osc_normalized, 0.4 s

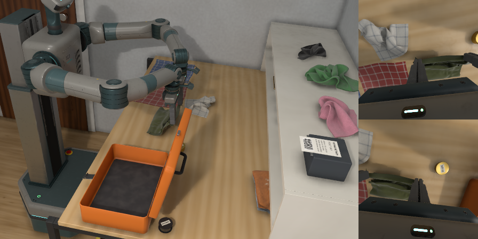R 658 -94 84, 7 -1 -100, -1 -100 1, 2. L 663 77 92, 6 1 -100, 0 -100 -1, 1. Base. Camera 875 -1472 1068, -11 81 -57, 98 18 6

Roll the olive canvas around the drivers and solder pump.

[-0.165, 0.023, 0.033, 0.008, -0.115, -0.001, 1.00, -0.184, 0.024, 0.027, 0.006, -0.128, 0.001, 0.99, 0.000, 0.000, 0.000]
